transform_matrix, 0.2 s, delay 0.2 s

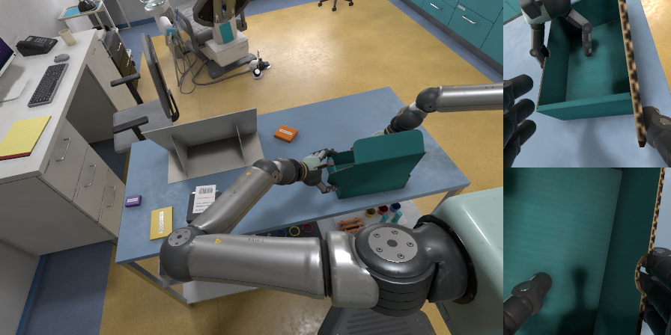R 570 -6 29, 5 46 -89, 95 24 18, 64, tips 0 -42 146, 23 41 146, 0 40 147, -23 41 146. L 473 166 142, 28 -75 -60, -87 6 -48, 94, tips 0 57 145, 23 -55 147, 0 -55 147, -23 -55 147. Base. Camera -44 410 893, 62 1 -78, -14 -98 -13
right matrix: -0.293 0.955 0.051 0.570 0.854 0.238 0.462 -0.006 0.429 0.179 -0.885 0.029; gripper: 0.064; thumb: 0.000 -0.042 0.146; index: 0.023 0.041 0.146; middle: 0.000 0.040 0.147; ring: -0.023 0.041 0.146
left matrix: -0.396 -0.874 0.282 0.473 -0.659 0.057 -0.750 0.166 0.639 -0.483 -0.598 0.142; gripper: 0.094; thumb: 0.000 0.057 0.145; index: 0.023 -0.055 0.147; middle: 0.000 -0.055 0.147; ring: -0.023 -0.055 0.147
base: 0.000 0.000 0.000

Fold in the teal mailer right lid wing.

right matrix: -0.309 0.947 0.085 0.568 0.855 0.237 0.461 -0.007 0.417 0.215 -0.883 0.010; gripper: 0.070; thumb: 0.000 -0.047 0.147; index: 0.023 0.039 0.146; ring: -0.023 0.040 0.146
left matrix: -0.370 -0.899 0.235 0.514 -0.655 0.073 -0.752 0.157 0.659 -0.432 -0.615 0.140; gripper: 0.095
